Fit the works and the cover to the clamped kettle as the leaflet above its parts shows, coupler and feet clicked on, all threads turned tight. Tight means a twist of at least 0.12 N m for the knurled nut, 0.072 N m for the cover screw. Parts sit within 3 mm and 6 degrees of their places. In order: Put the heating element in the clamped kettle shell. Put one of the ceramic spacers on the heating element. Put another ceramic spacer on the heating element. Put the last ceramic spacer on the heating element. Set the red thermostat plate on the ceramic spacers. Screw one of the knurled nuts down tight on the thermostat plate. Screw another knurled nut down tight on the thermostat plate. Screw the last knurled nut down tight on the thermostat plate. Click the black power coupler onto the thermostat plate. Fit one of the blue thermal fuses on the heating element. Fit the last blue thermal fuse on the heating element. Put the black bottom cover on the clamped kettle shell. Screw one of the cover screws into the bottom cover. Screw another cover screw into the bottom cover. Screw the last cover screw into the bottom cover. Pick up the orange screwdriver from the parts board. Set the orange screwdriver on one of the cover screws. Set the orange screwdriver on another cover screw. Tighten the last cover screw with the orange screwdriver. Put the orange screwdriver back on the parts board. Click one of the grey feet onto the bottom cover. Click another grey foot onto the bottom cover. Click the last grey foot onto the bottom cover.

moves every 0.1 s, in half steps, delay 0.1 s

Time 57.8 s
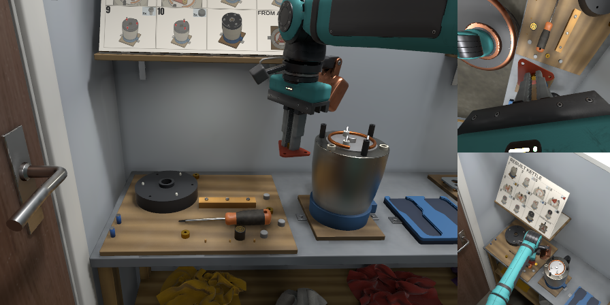C524 R537562398498600501445498583011

R623452549500522496500
R619468550498520495500
R608484549499516497500
R589500541499512497500
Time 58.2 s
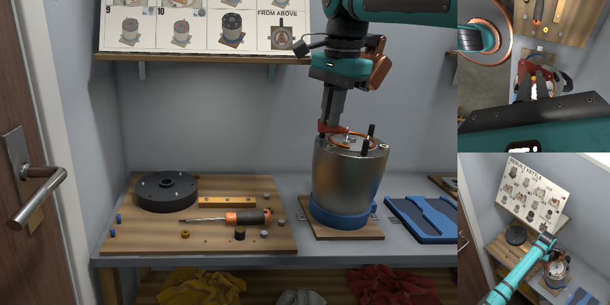C524 R557553405499600501457499590011

R570512534499510497500
R543520521
R523522512
R507516503
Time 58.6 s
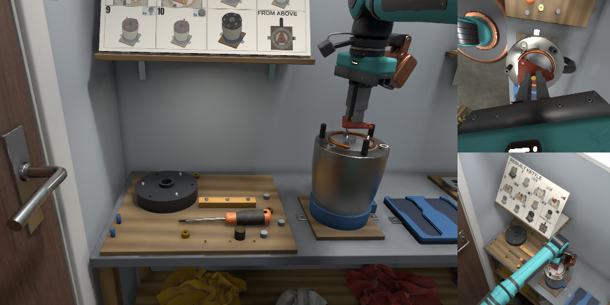C524 R570555412500600500463500593011

hold
hold
hold
R499502497
R499504497
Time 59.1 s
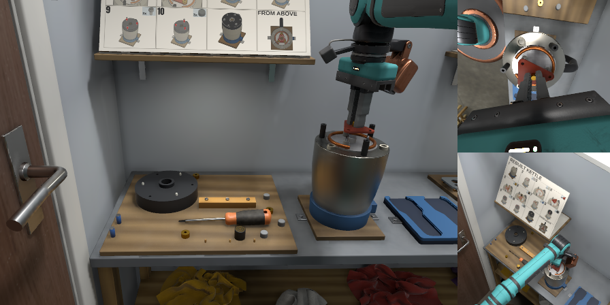C524 R571557412500600500463500593011

R499508497501500498500
R500510500
R500512500
R501514498
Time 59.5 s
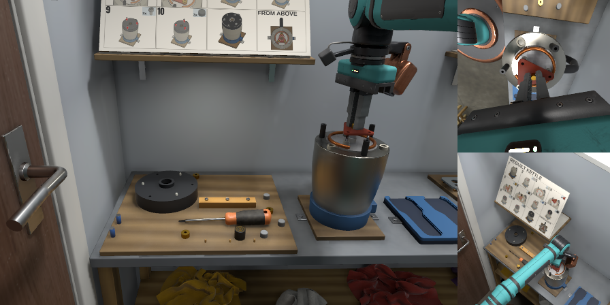C524 R571558412501600500463500593011

R499516497
R499516497
R499512497
hold
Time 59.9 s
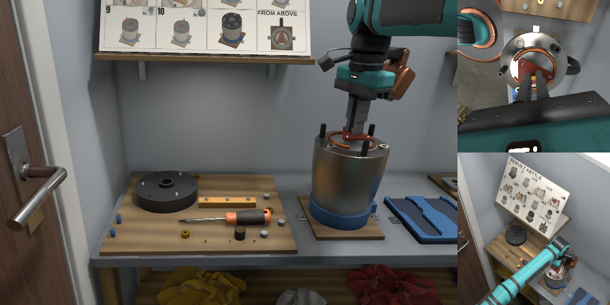C524 R571561412501600500463500593011

hold
R501500498500500500510
R501500498500500500507
hold
